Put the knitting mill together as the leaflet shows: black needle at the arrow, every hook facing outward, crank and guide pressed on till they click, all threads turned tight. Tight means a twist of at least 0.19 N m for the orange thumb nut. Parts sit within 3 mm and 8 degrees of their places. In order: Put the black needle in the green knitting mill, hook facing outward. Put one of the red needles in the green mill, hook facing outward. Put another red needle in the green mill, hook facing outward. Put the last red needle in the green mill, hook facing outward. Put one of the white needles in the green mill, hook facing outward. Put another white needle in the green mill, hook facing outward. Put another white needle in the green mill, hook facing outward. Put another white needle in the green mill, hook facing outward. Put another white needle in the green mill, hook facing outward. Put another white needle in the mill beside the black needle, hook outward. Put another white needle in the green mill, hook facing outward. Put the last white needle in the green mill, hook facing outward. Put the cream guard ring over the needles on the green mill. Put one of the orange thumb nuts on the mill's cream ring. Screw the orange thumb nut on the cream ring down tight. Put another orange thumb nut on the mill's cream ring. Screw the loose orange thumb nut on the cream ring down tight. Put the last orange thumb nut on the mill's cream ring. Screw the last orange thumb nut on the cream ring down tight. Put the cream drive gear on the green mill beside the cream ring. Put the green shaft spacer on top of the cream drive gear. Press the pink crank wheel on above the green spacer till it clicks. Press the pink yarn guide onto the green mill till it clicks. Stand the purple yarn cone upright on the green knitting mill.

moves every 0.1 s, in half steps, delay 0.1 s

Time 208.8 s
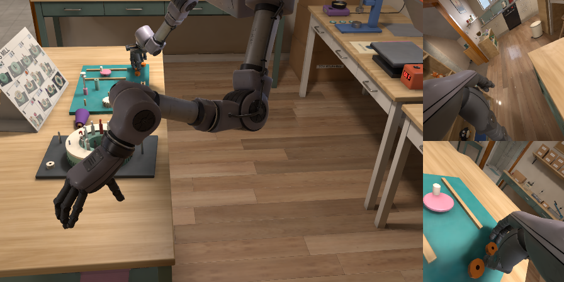C533 R419729755500600500456500590034t515523624i523572625m505571625r489540566l473538560e478627695 L444656427500600500587500549096t515512623i526395624m505394625r484394622l460398603e524633487

Rt500501500i500498500m500499500
R500500500t500505500i500495500m500495500
hold
Rt500504500i500495500m500495500
Rt500504500i500495500m500495500
Rt500504500i500495500m500495500
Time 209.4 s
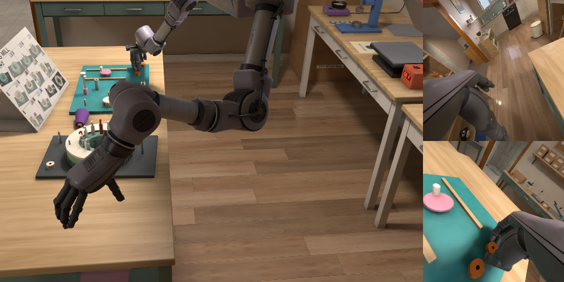C533 R419729755500600500456500590023t515528624i522566625m505566625r489540566l473538560e478627695 L444655427500600500587500549096t515512623i526395624m505394625r484394622l460398603e524633487

Rt500504500i500495500m500495500
Rt500499500i499494500m500501500
Rt500504499i500498499m500498499
Rt501510497i500497498m500496498r500500498l500500498
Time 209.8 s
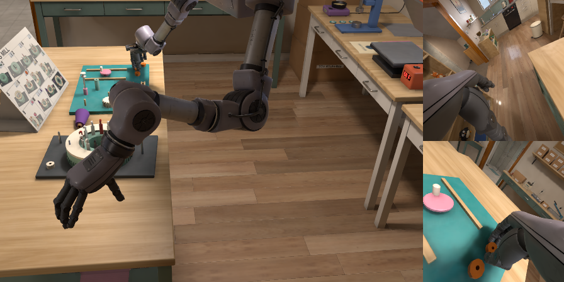C533 R419729755500600500456500590020t515527625i522561626m505564626r489540566l473538560e478627695 L444656427500600500587500549096t515512623i526395624m505394625r484394622l460398603e524633487

Rt501512497m500495498r500500497
Rt501509498m500496499r500500497l500500497
Rt500509498i500496499m500495498r500500497
Rr500500497l500500498
